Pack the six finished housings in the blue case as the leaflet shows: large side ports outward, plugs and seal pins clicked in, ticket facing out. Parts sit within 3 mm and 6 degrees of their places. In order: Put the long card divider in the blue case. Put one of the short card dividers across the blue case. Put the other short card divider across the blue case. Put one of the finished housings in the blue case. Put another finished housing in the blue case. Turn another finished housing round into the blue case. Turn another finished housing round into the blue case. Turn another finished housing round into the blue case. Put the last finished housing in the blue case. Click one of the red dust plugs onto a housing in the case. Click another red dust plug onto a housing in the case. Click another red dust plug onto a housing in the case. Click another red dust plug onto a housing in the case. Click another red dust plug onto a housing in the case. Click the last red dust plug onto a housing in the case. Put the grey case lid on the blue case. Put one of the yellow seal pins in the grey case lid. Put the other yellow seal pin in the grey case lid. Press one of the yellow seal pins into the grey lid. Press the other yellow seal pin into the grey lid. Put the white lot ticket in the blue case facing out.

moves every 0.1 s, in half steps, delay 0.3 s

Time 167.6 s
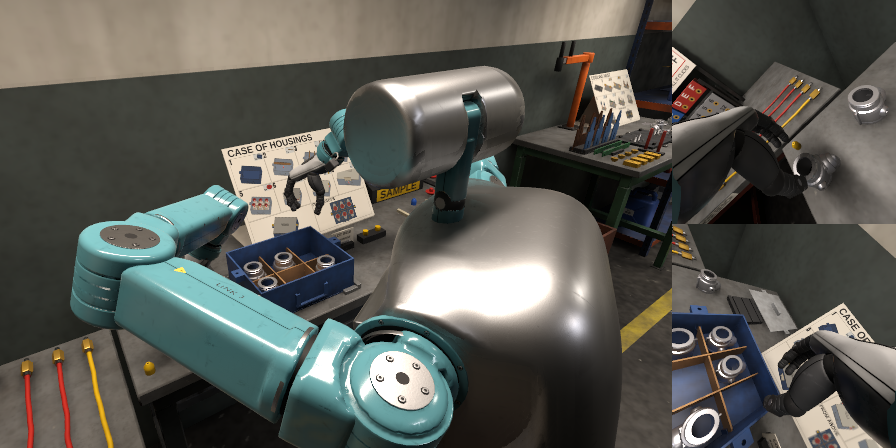C528 R483608477500600499410501543045t515516624i521577626m504576625e574562495 L429626401500600500585500553058t515490624i521417625m504417625e445563344

L503538503t500494500i500506500m500504500
L501528502500502500500
L500514500t500495500i500505500m500504500
Lt500496500i500505500m500504500
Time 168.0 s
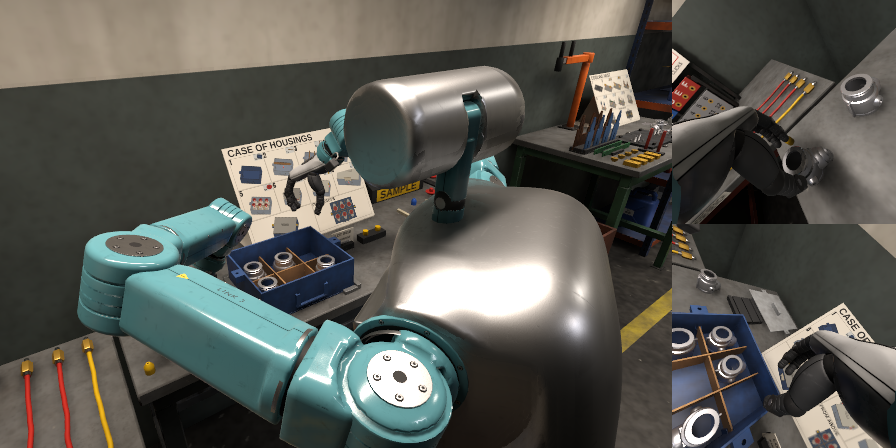C528 R483608477500600499410501543045t515516624i521577626m504576625e573562495 L430634402500600500585500552056t515489624i521419625m504417625e445567345

Lt500496500m500504500
Lt500496500i500504500m500504500
Lt500501500i500504500m500504500
Lt500502500i500499500m500504500
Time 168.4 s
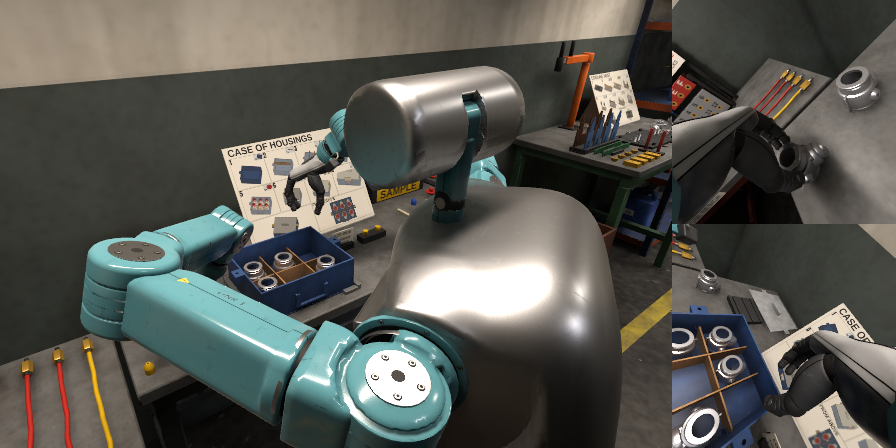C528 R483608477500600499410501543045t515516624i521577626m504576625e574562495 L430636402500600500586500551044t515483624i521425625m504423625e445569346

Lm500504500
Lm500504500
Lm500504500
L500494500t500495500i500502500m500500501
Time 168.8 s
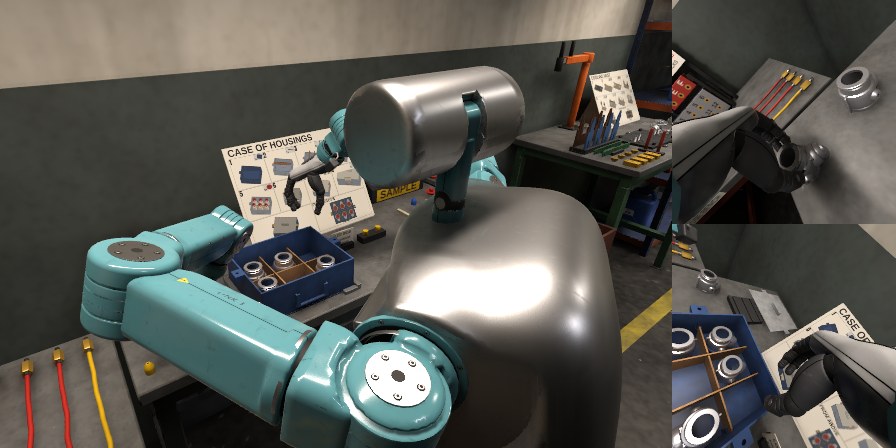C528 R483608477500600499410501543045t515516624i521577626m504576625e574562495 L430636402500600500586500551043t515484624i521426625m504428625e445569346

L500480500t501486498i500508499m500502499
L500458500t501477496i499513498m500505498
L500434500t501481496m500507497e505458491
L499426492500508500500t501485497i499510498m500507499
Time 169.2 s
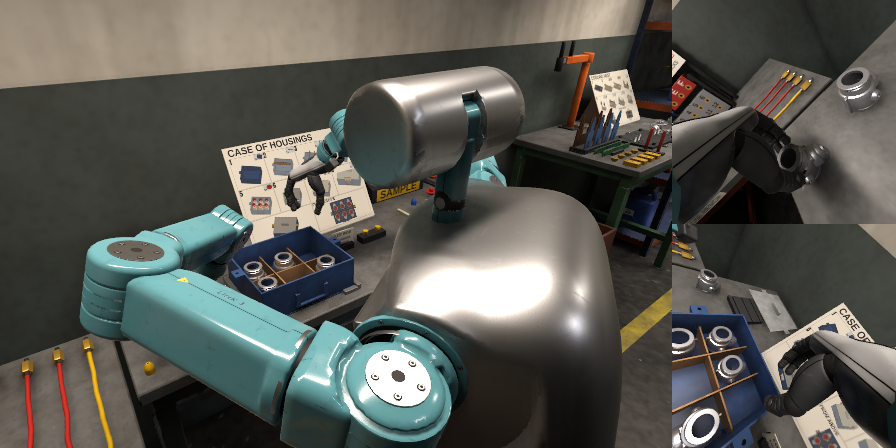C528 R483608478500600499410501543045t515516624i521577626m504576625e574562495 L430636402500600500586500551041t515483624i521426625m504429626e445569345

L496438480500520500500t501491498i500508498m500507499
L490458470499530498500t499508504i501498502m500500502
L488474464499536498500t498508504i501497503m500501502
L489484463500538500500t498506504i501497503m500501502
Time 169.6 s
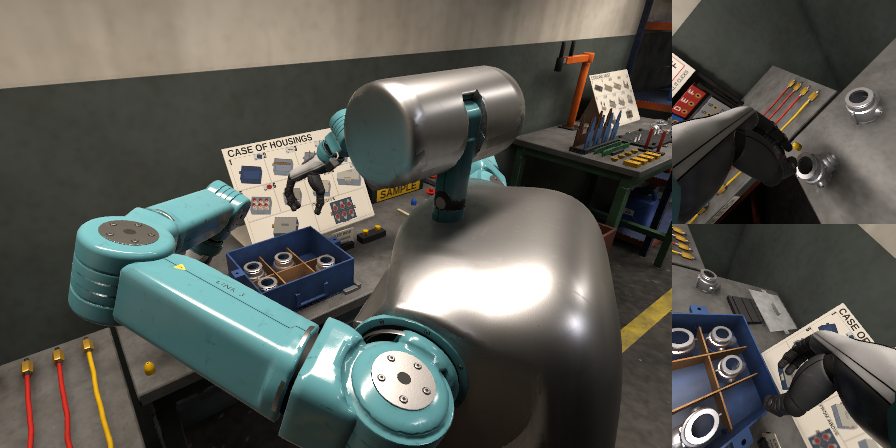C528 R483608478500600499410501543045t515516624i521577626m504576625e574562495 L429621400500600500589500546007t517461620i520441623m504437623e445560341

L489488463500540500500t499499501i500502501m500504501
L489490463500540500500t500495500i500505500m500505500
L489492463500538500500t500494500i500506500m500505500e493492425
Re499506503 L491492463500538500500i500506500m500505500e500494426
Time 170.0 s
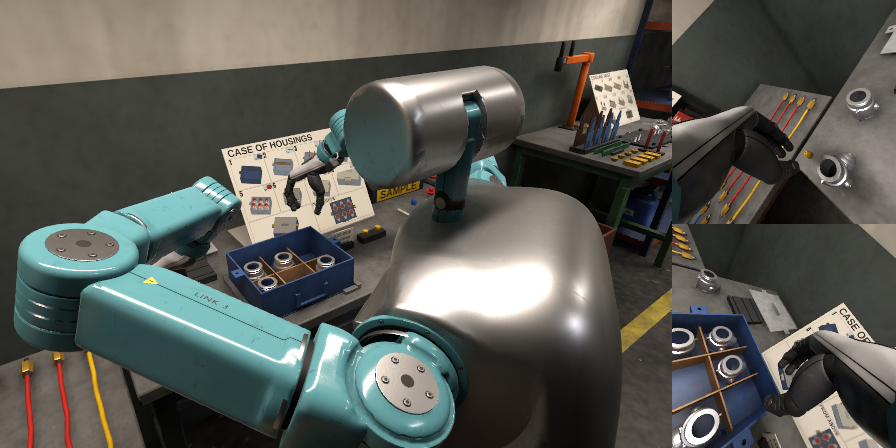C528 R483608478500600499410501543045t515516624i521577626m504576625e574562495 L427617393500600500598500520014t515467624i521438626m504439625e442557326

L491494463500538500500t500496500i500506500m500505500
L489494463499538498500t500495500i500506500m500505500
L489494461500538500500t500495500m500505500
L489494461500538500500t501493498i499506498m500503499
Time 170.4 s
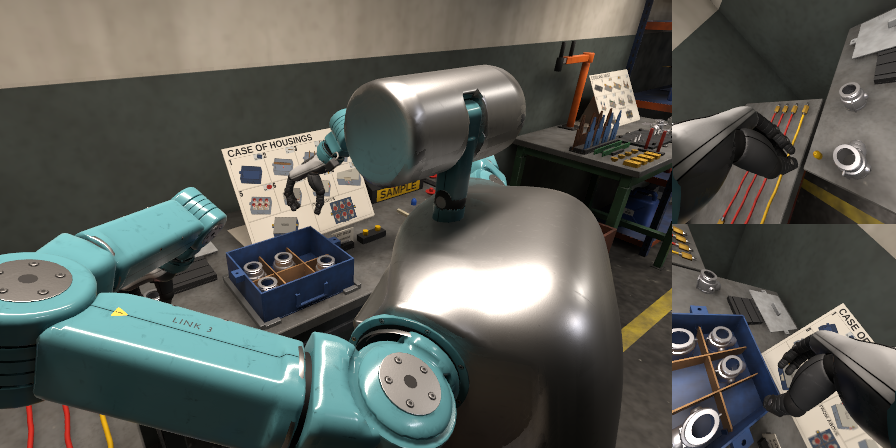C528 R483608477500600499410501543045t515516624i521577626m504576625e573562495 L425615386500600500600500495003t515462625i521444626m504444625e441556315

L489496463500538500500t502484494i498513495m500506497
L489496463500538500500t501486495i499511496
L489496463502540499500t501491497i500507497m500503499
L489496463501540497500t501498500i500503499m500500501
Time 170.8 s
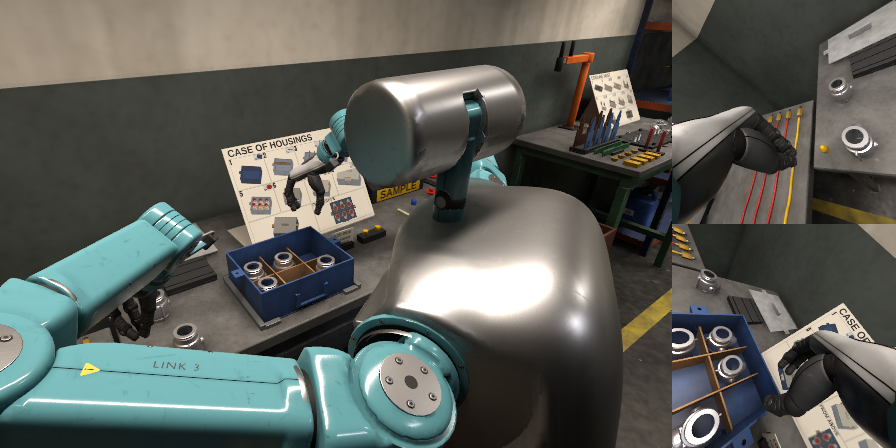C528 R483608477500600499410501543045t515516624i521577626m504576625e573563495 L423614378500600500595500467000t515458624i521449626m504449625e442558298

L489496463500538500500t501499499i500501499e523512441
L489498463500538500500t501499499i500499500
L489498463500538500500
L489496461500538500500i500499500
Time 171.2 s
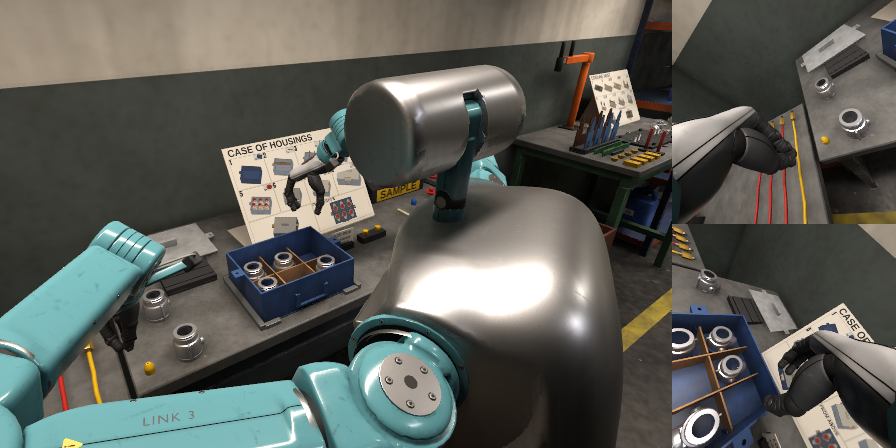C528 R483608477500600499410501543045t515516624i521577626m504576625e573563495 L421613370500600500581500442000t514459625i521451625m504450625e445562284

L489498461500540500500t500496499
L489498463500540500500i500499500
L489498463500538500500
L489498463500538500500
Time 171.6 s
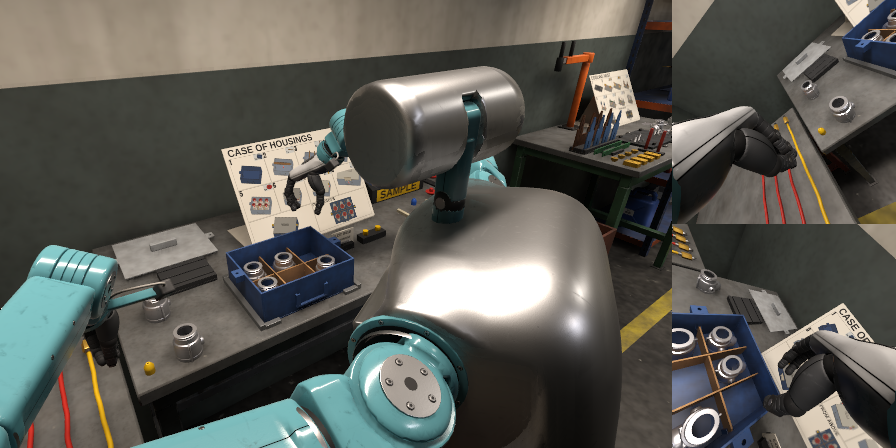C528 R483608477500600499410501543045t515516624i521577626m504576625e573563495 L418613361500600501559500419000t514460624i521451625m504451625e451566271

L489498463500540500500
L489500463498540501500
L491500463498540501500
L491500463500540500500t501497499
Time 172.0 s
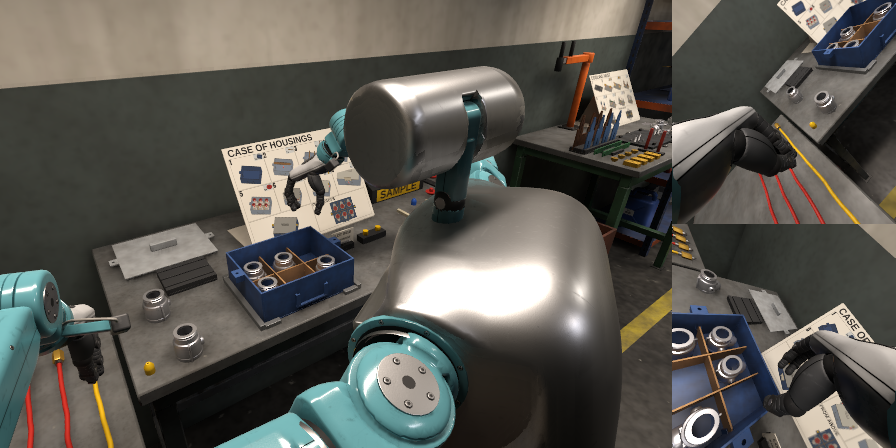C528 R483608477500600499410501543045t515516624i521577626m504576625e573563495 L416612354500600501535501406000t514460624i521451625m504450625e454570266

L489498463500540500500e500500500
L489498463500538500500
L489498463500538500500
L489502463498540501500
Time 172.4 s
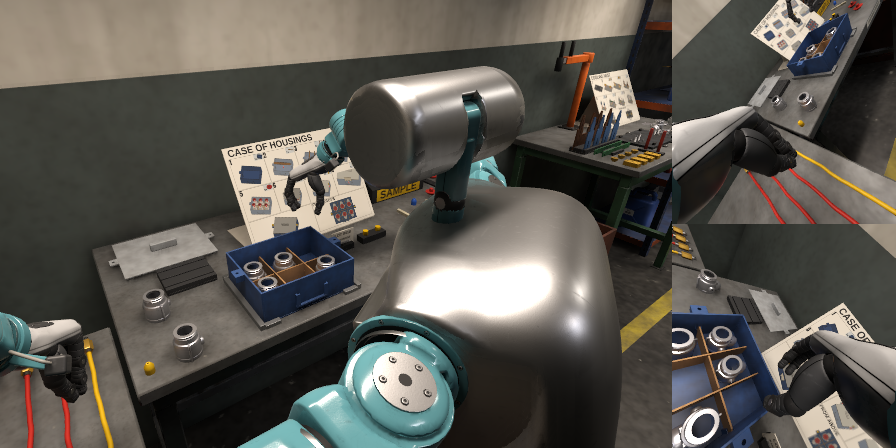C528 R483608477500600499410501543045t515516624i521577626m504576625e573563495 L415612347500600501510501400000t514460624i521451625m504450625e455572265

L489502463498540501500
L490500465500538500500
L491498467500534500500
L492500475498528501500i501498500
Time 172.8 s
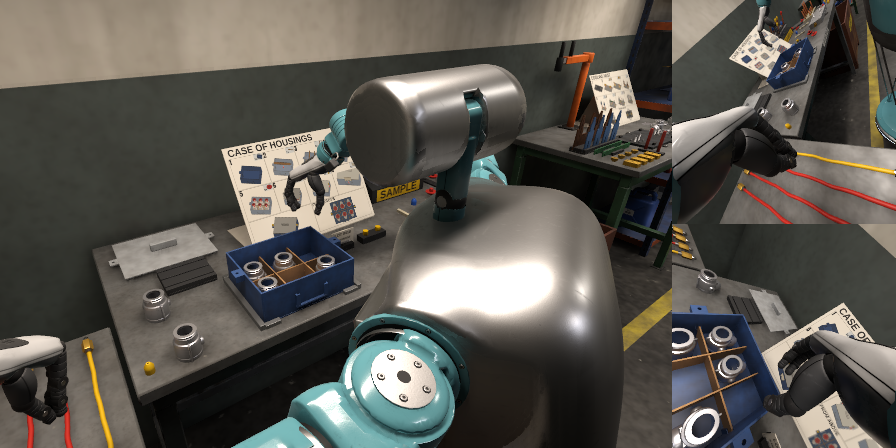C528 R483608478500600499410501543045t515516624i521577626m504576625e573562495 L412612338500600501478501402000t514460624i521451625m504450625e454572266

L495500483498518501500
L496500491498510501500
L498500494t500497499
L499500498499502498500
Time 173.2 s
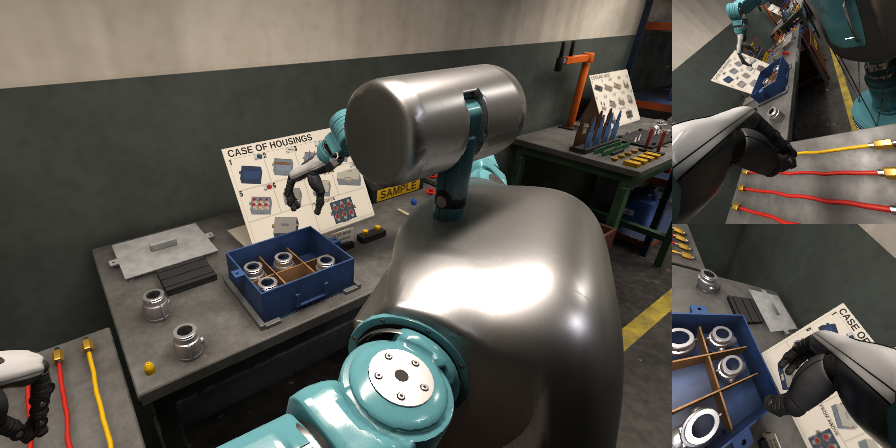C528 R483608477500600499410501543045t515516624i521577626m504576625e573562495 L411612333500600501460501408000t514460624i522451625m504450625e452572268

L500500500
L501500502500500500500
hold
Li500498500
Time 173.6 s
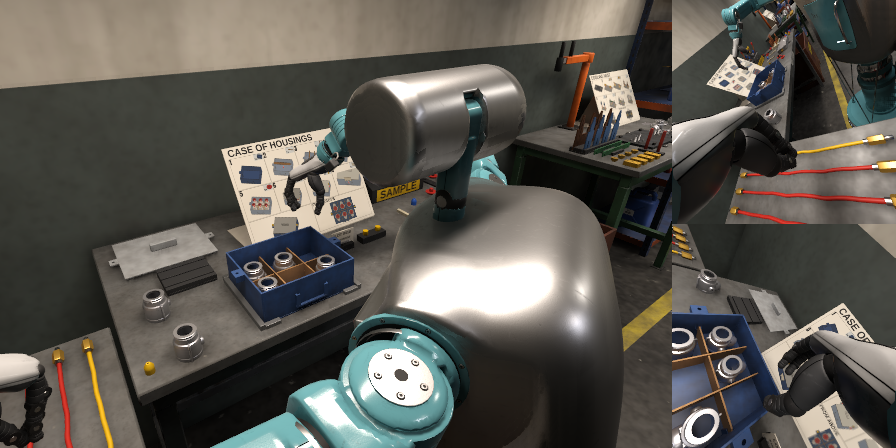C528 R483608477500600499410501543045t515516624i521577626m504576625e573562495 L410612332501600500457501410000t514460624i522451625m504450625e452572269

hold
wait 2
B499496496
B497487487
B493476476
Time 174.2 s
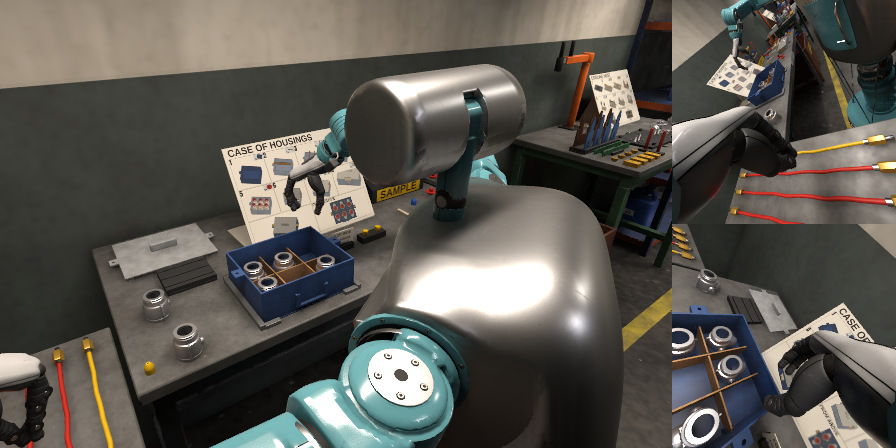C528 R483608478500600499410501543045t515516624i521577626m504576625e573562495 L411612332500600500457501410000t514460624i522451625m504450625e452572269

B489466465
B486457455
B483449447
B481444441
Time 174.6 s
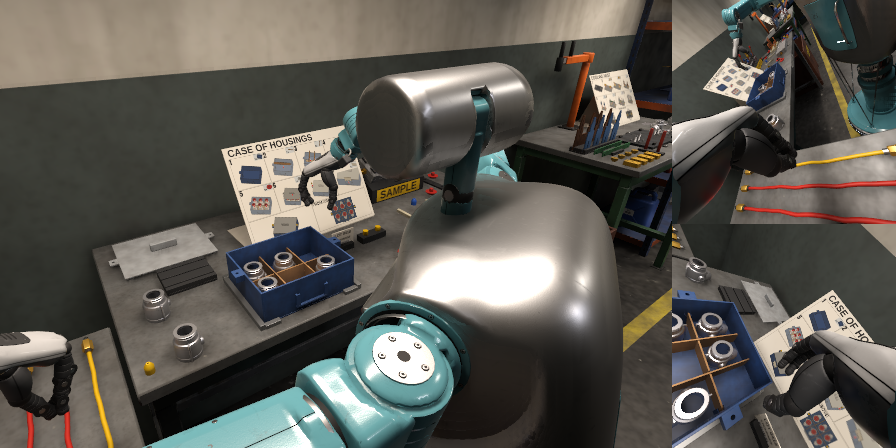C528 R494608487501600500412501548045t515516624i521577626m504576625e582562498 L414612345501600501452501412000t514460624i522451625m504450625e452572277

B479440438
B479439436
B479440437
B480443440
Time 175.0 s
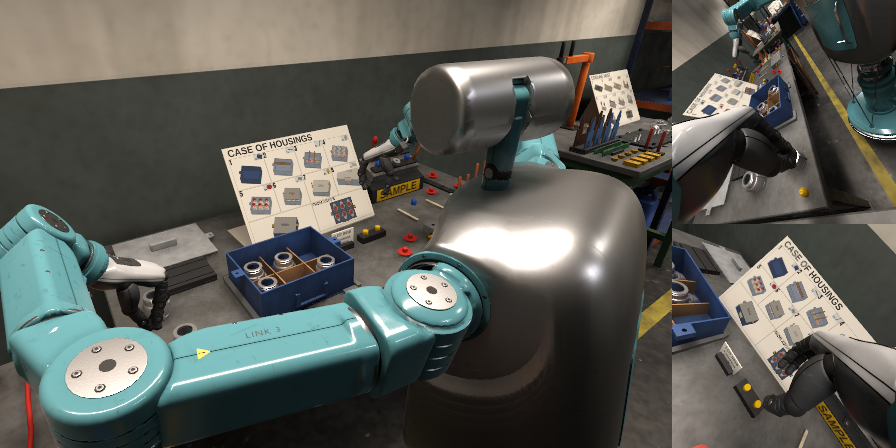C528 R534608512500600499421501562045t515516624i521577626m504576625e620562509 L431612386501600500438501421000t514460624i522451625m504450625e457572310

B482447445
B484454451
B487462460
B491472470
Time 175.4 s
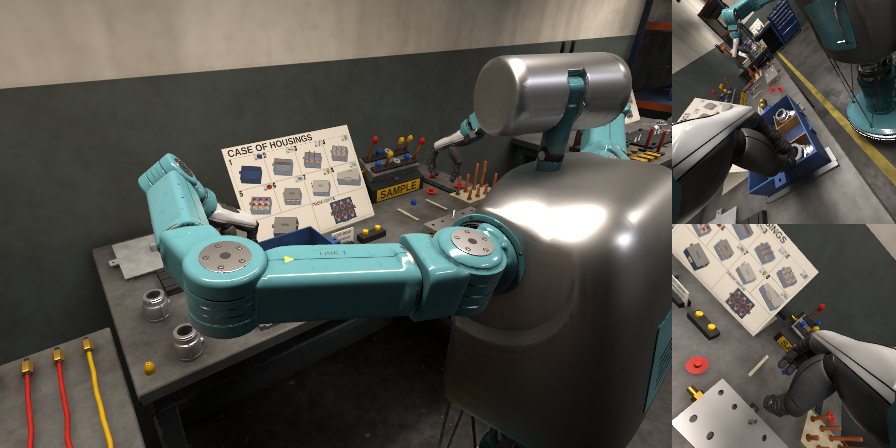C528 R584608533500600499434501575045t515516624i521577626m504576625e668563513 L459612428501600500425500434000t514460624i522451625m504450625e470572350

B495482482
B498493493
hold
hold
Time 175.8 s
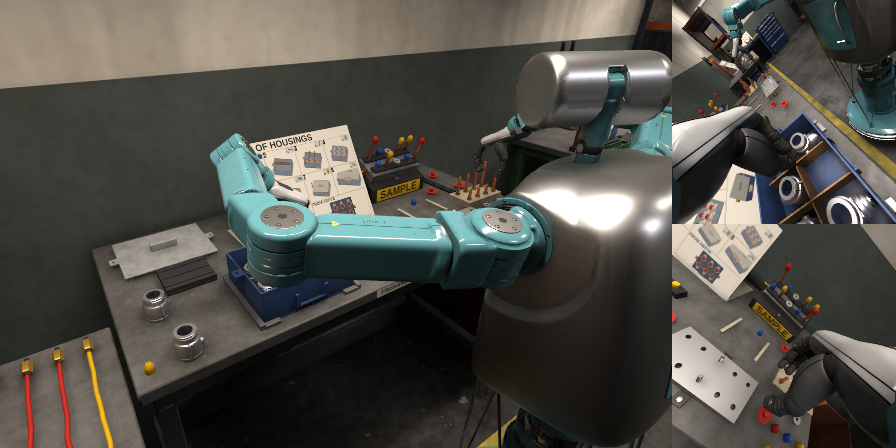C528 R615608540500600499443500582045t515516624i521577626m504576625e700563511 L479611450500600500418500443000t514460624i522451625m504450625e483572374

B500499500
hold
hold
hold
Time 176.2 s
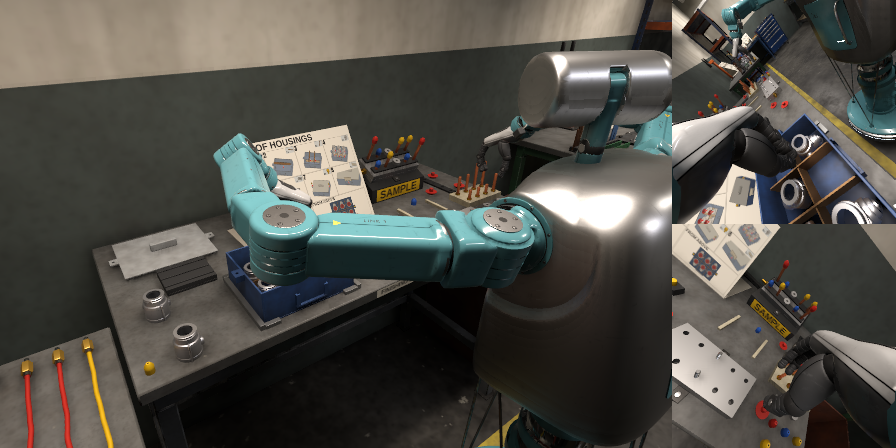C528 R615608540500600499443501582045t515516624i521577626m504576625e703562510 L480612451501600500417501444000t514460624i522451625m504450625e484572376

hold
hold
hold
hold
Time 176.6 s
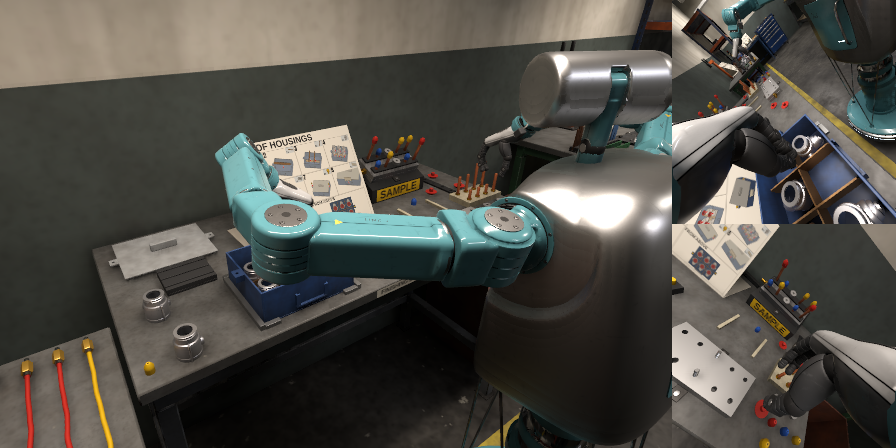C528 R616608540500600499443501582045t515516624i521577626m504576625e703562510 L480612451501600500417501444000t514460624i522451625m504450625e484572376

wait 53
Li501498500
hold
hold
hold
hold
hold
hold
hold
Li500498500
hold
hold
hold
hold
hold
hold
hold
hold
hold
hold
hold
hold
hold
hold
hold
hold
hold
hold
hold
hold
hold
hold
hold
hold
hold
hold
hold
L497500497500496500500t500501499i500494501m500496500
L493500494500490500500t500514501i502479504m500486502
L488500487500480500500t500528500i501468502m500475501
L482500483500474500500t501529500i500470501m500474500
